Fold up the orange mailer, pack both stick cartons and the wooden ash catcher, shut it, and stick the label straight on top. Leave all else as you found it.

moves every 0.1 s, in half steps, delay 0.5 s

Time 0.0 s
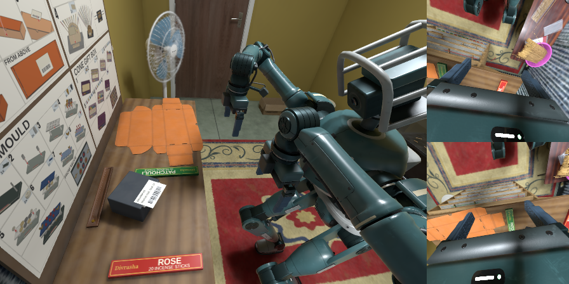C539 R528608405500600499519499402110e554565475 L549610337501600500518500402110e576566268

hold
B500499500
B501496499
B501492498
B502488497
B503484496
B503480495
B503476494
B504473494
B505471493
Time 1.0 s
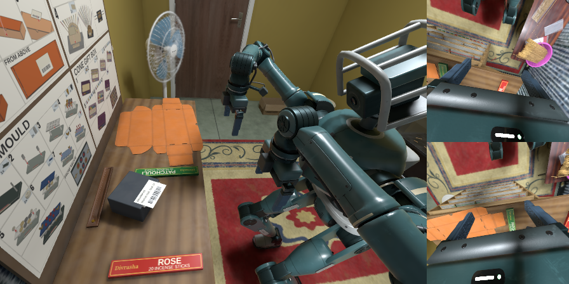C539 R527608406500600499518499402110e554565477 L548610338501600500518500402110e575566269

B505469492
B505466492
B506463492
B506462491
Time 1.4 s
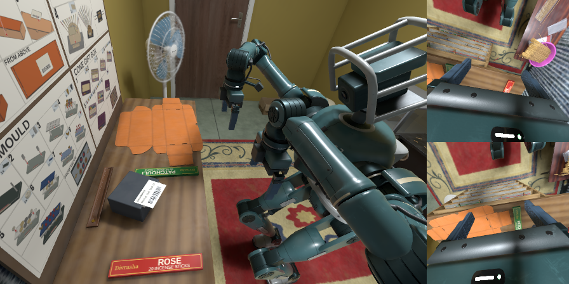C539 R525608416500600499517499401110e553565486 L545610347501600500517500401110e571566278

B506461490
B506460490
B506460490
B506461491
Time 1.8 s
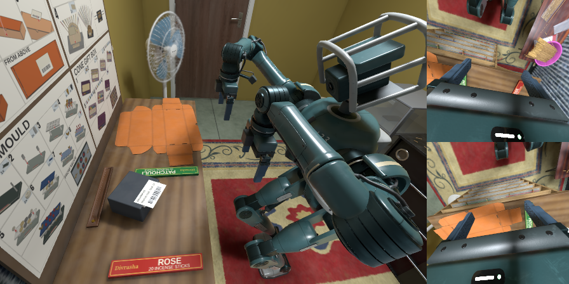C539 R522608430500600499515499401110e551565500 L540610361501600500514500401110e565566292

B506462491
B506462491
B506463491
B505465492
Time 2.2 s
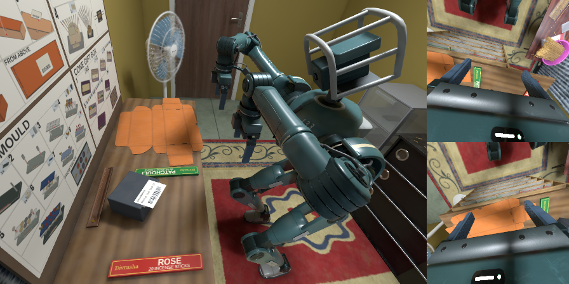C539 R518608449500600499512499401110e549565518 L534610380501600500512500401110e557566309

B505468492
B504471493
B504474493
B504476494
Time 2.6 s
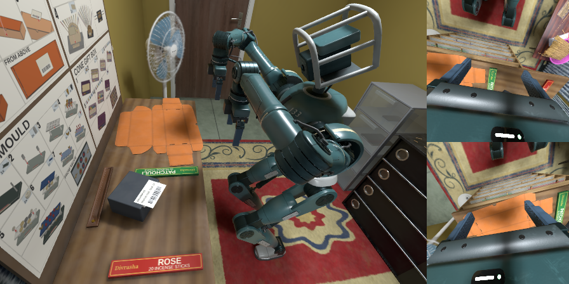C539 R515608468500600499509499400110e548565535 L529610398501600500509500400110e550566327

B504480495
B503484496
B502488497
B501491498
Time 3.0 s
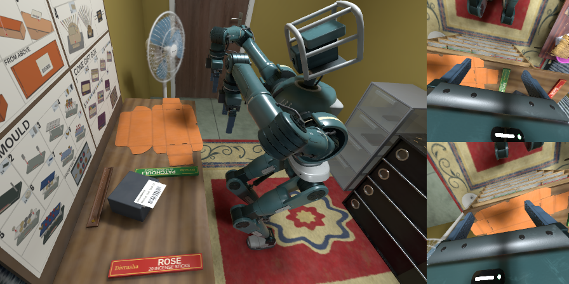C539 R512608484500600499507499400110e547565550 L525610414501600500507500400110e544566342

hold
hold
hold
hold
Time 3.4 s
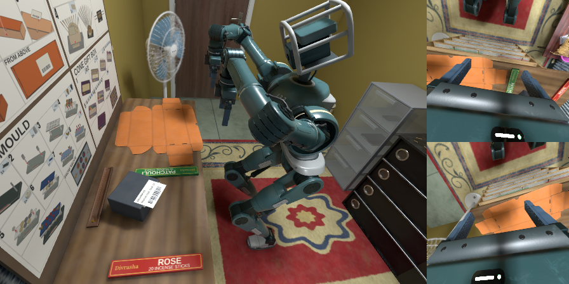C539 R511608494500600499506499400110e547565560 L523610423501600500505500400110e541566351

hold
hold
R500500497498502499500
R502502491495506496500
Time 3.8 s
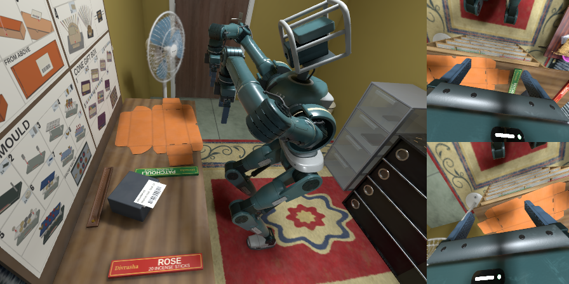C539 R511608496500600499505499400110e547565562 L522610426501600500505500400110e540566354

R503504482488510493500
R505506471483516489500
R505506461477522485500e494508501
R504504452472528481500e494508501
R503500447467534475500e494510501
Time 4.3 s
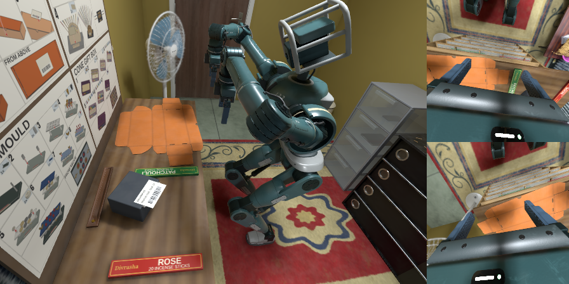C539 R511608496501600499505499400110e546565562 L522610426501600500505500400110e540566354

R500496437461542468500e493514502
R492488431459550461500e490518503
R485476428456558456500e489520502
R473466427454562448500e491522506
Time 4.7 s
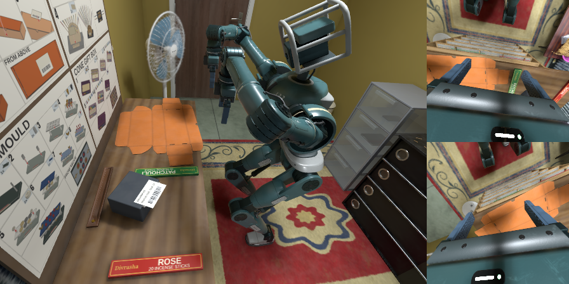C539 R512609490507599487493487401110e545567562 L522610426501600500505500400110e540566354

R455458430452568441500e489520502
R434452437452576431500
R412446451451580422500
R389446468450584414500e489530504
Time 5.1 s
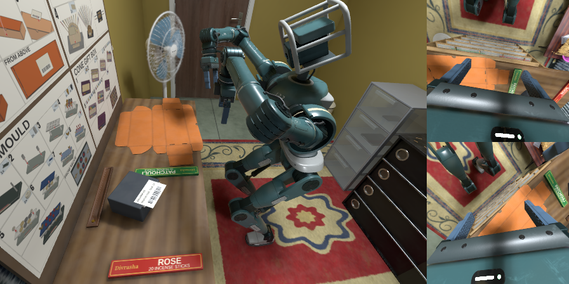C539 R511608477520588457459468415110e544569563 L522610426501600500505500400110e540566354

R363454491448586407500e492526504
R341464517444588399500e492528504
R330478544440588397500e492534507
R333492567438584400500e495530506
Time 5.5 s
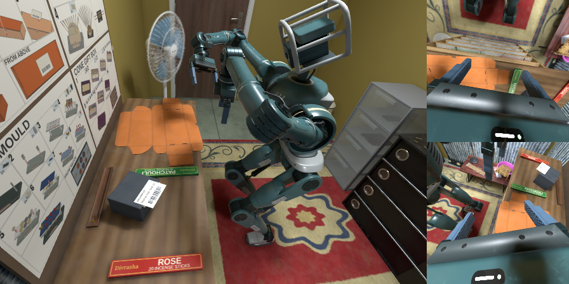C539 R502600463520558421413474459110e541573563 L522610426501600500505500400110e540566354

R346500584438580407500e496524505
R363506594437574411500e499518504
R383508597436568419500e499516504
R404514596437562421500
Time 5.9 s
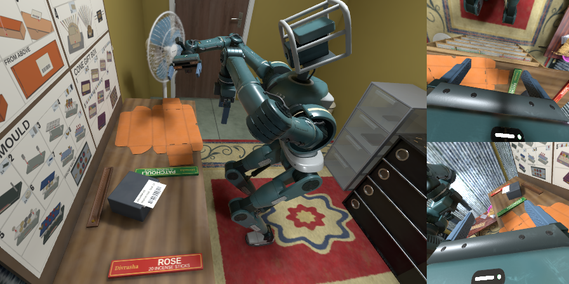C539 R474591461488519403408534518110e539579563 L522610426501600500505500400110e540566354

R426516590437558424500
R449520580439554426500e500506503
R470524565440550424500e500506503
R492530547444544422500
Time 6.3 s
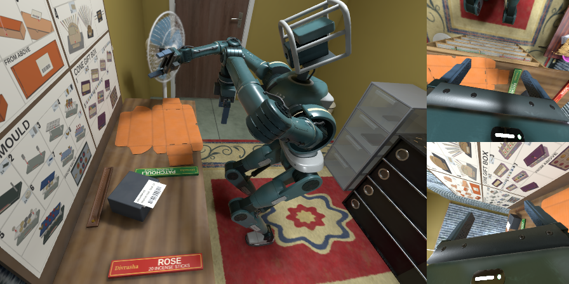C539 R442590478441502420468592525110e538584564 L522610426501600500505500400110e540566354

R507536533450540424500e498496496
R516544525461536430500e493502492
R519558527473534434500e490504490
R520566530482534438500e484506485
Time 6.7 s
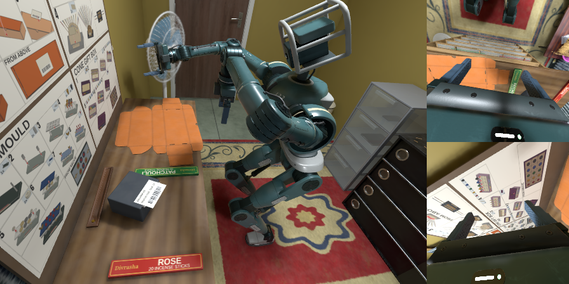C539 R426594496415512449525595481110e538585564 L522610426501600500505500400110e540566354

R519570535489534442500e481514483
R521572539496534446500e477518480
R527568538499532449500e480516480
R533564535499532452500e483516482
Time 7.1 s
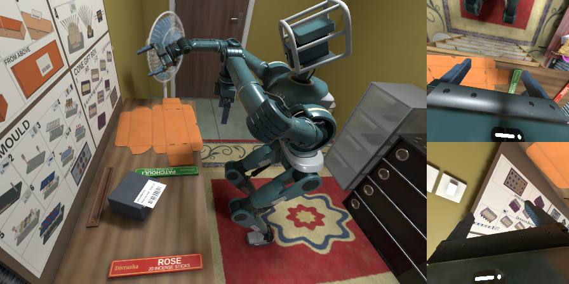C539 R427602504417543466555557438110e537585564 L522610426501600500505500400110e540566354

R536556532501530456500e485516483
R537550528502526458500e487518485
R537542523501524463500e482518484
R538536519501522466500e490514487
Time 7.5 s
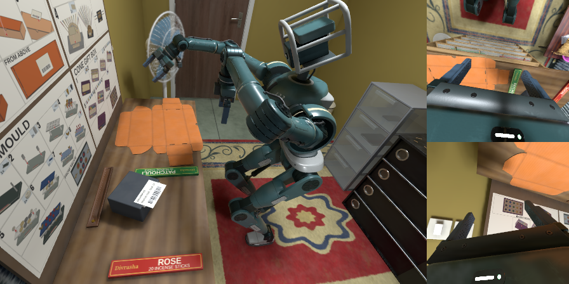C539 R432616511435573479554526420110e533588561 L522610426501600500505500400110e540566354

R536530515501520468500e488512486
R533524513503516472500e490512487
R529518512503514477500e494510491
R524514508501510483500e496508495
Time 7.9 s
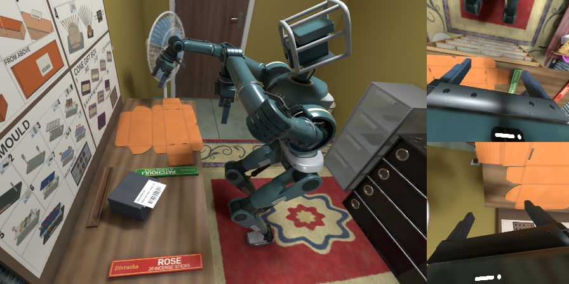C539 R440628518458590490541509409110e530591557 L522610426501600500505500400110e540566354

R516510505501508486500e493508492
R512506504502506491500
hold
hold
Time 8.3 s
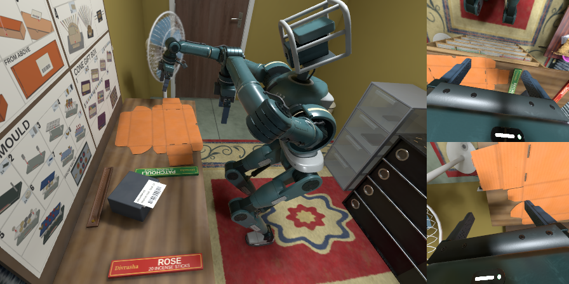C539 R448635521479598496529502404110e527594554 L522610426501600500505500400110e540566354

hold
hold
hold
hold
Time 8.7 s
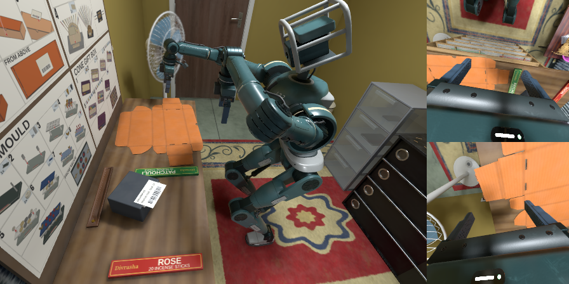C539 R452637523489599498523500403110e526596553 L522610426501600500505500400110e540566354

L500500503501498498500
L501502506502494497500
L503504510505490496500
L505506514508486493500
L507506518510482490500
L507506523513478490500
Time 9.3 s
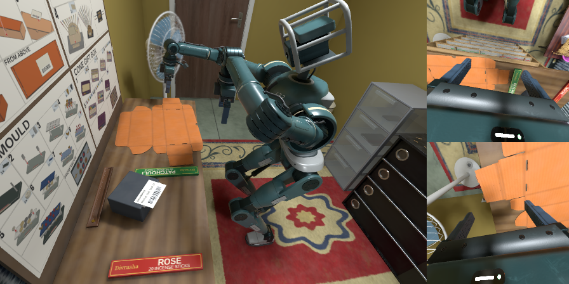C539 R452637523489599498522500402110e526596554 L522610426501600500505500400110e540566354

L507506528515472487500
L509504532516466482500
L508504536516462479500
L508502542517458475500
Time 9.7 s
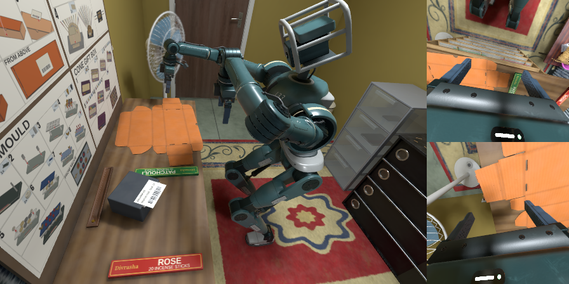C539 R452637523489599498522500402110e526596554 L523611428505600504513504401110e539566354

L508500546519454472500e497510500
L505498546520450467500
L505494549519444462500
L501490551518440456500
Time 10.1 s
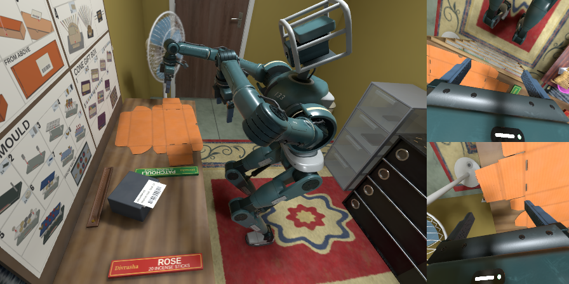C539 R452637523489599498522500402110e526596554 L525612434514598516535511407110e538569354

L494486554516438452500
L489482554516436447500
L483478555515432441500
L476476552514430433500
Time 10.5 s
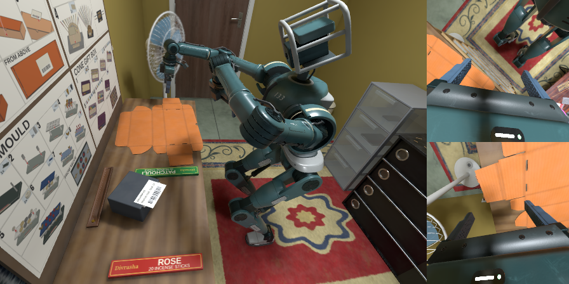C539 R452637523489599498522500402110e526596553 L526612444526590535568509427110e537571354

L465474549513430427500
L456474547512430421500
L447474543513430417500
L437476537512432411500
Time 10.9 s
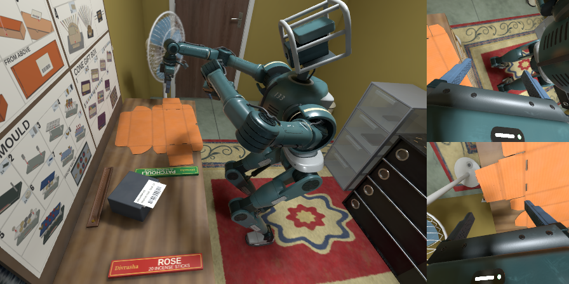C539 R452637523489599498522500402110e526596553 L525609455534574558592485465110e535575354

L425478529513432407500e491532498
L416484521515434401500
L409492511518436398500
L400502502520436395500
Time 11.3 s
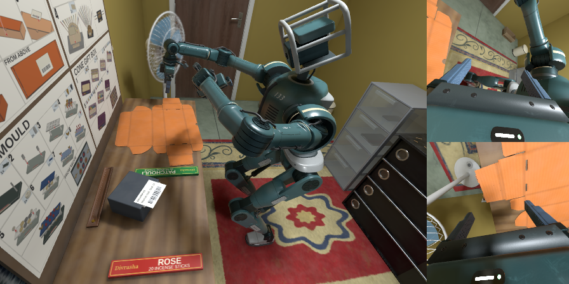C539 R452637523489599498522500402110e526596553 L517603466532550581577437508110e533579354

L395510493521438393500e495532496
L392522483524440393500
L389534474530440392500
L390540466534438400500
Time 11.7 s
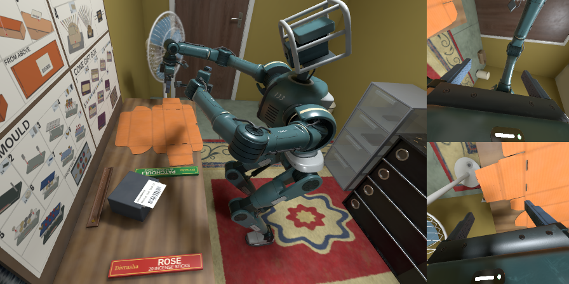C539 R452637523489599498522500402110e526596553 L501599472514525596509403524110e532585354

L386538461533434420500
L387542454527432435500
L397560444520432440500e492530511
Re498496499 L417582434514434438500e494534508
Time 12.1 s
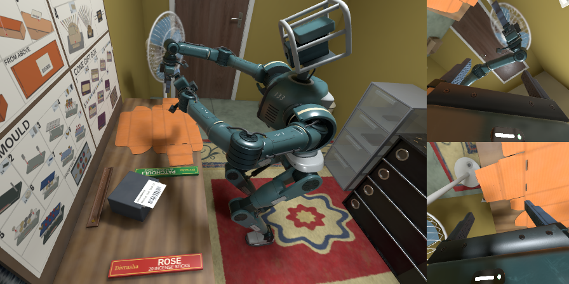C539 R452637523489599498522500402110e526596553 L479603470483511598431427497110e530590354

L441602432507438435500e492532507
R501496498498500499500 L466608436501444436500e493526510
L489616439497450435500e494528511
L491588430492454444500e496516509
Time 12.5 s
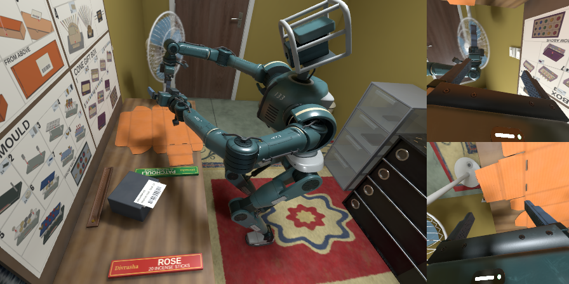C539 R452637523489599498522500402110e526596553 L455612462445512583417480448110e529596355

R500498500 L487548417488456453500e494496508
L491528416484458458500e496488509
L504522422486462459500e493486510
L517514432488466460500e494482508
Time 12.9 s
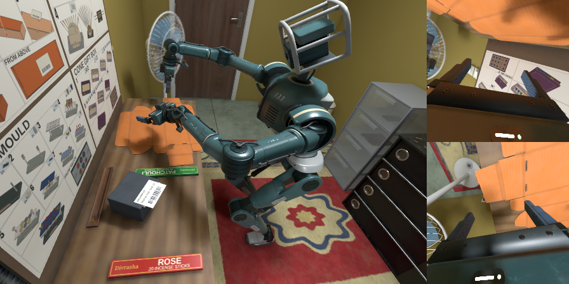C539 R452637523490599497522500402110e526596553 L444634448427541554447515417110e528602357

L526518439488472460500e495494506
L532506449491476463500
R500500500 L538506456492480464500
L538500463494482465500
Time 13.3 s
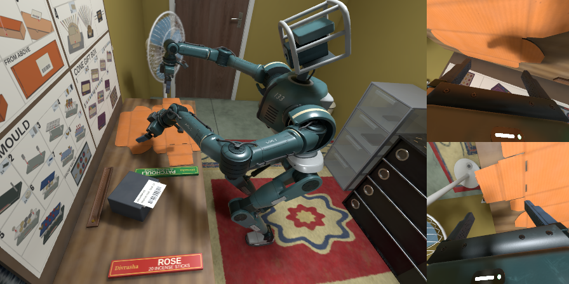C539 R452637523490599497522500402110e526596553 L443644432434570527482520404110e527604359

L539500469493486467500
L539496475493490470500
L537494481496492472500
L533494483498492476500e496504505
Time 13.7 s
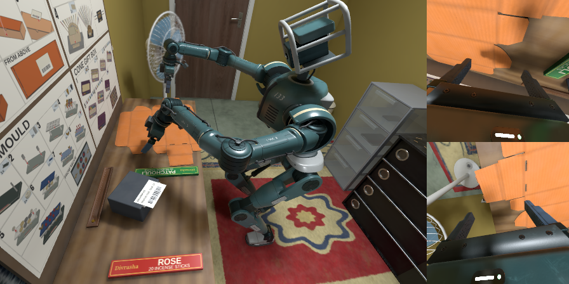C539 R452637523490599497522500402110e526596553 L448647419452587509506513401110e526601360

L528494486497494480500e496504505
L526494489498496483500
L519494495500498487500
L512496494499498492500
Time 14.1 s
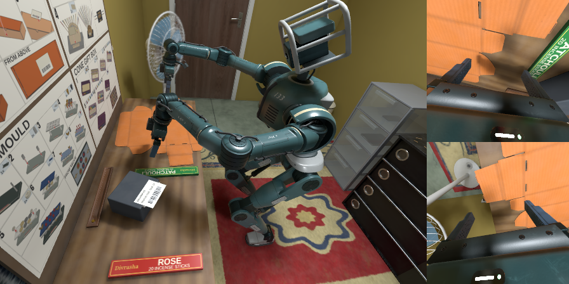C539 R452637523490599497522500402110e526596553 L457647413473596501517505402110e526599361

L505498496499498494500
L503498500
hold
hold
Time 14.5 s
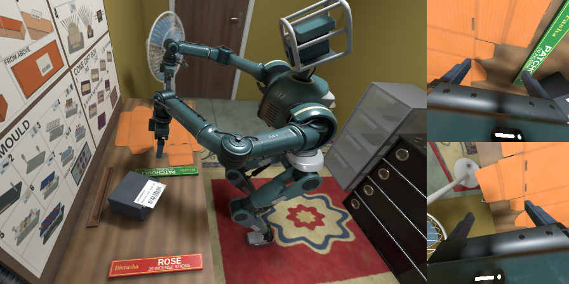C539 R452637523490599497522500402110e526595553 L462645410487599498521501402110e526598361

hold
R492510497500500500483 L500506500500500500483
R483520492500500500466 L500512500500500500466
R479524491 L500514497
